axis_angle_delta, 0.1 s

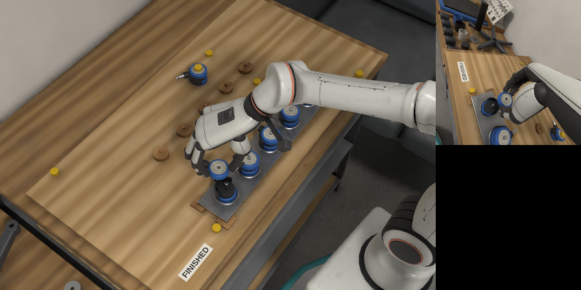R 486 152 128, 2 1 -100, 68 74 2, 42, tips 22 34 176, 34 98 178, 9 97 178, -14 61 80, -31 59 72. Base. Camera 5 650 1190, 40 -41 -82, -72 -69 -1

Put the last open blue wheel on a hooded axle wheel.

position: -0.7 -1.0 0.2; rotation: -0.65 0.75 0.10 1.0; gripper: 2.7; thumb: 0.1 1.4 -0.3; index: -0.1 -0.8 -0.2; middle: 0.0 -0.8 -0.2; ring: 0.0 0.0 0.0; little: 0.1 -0.1 0.1
base: 0.0 0.0 0.0
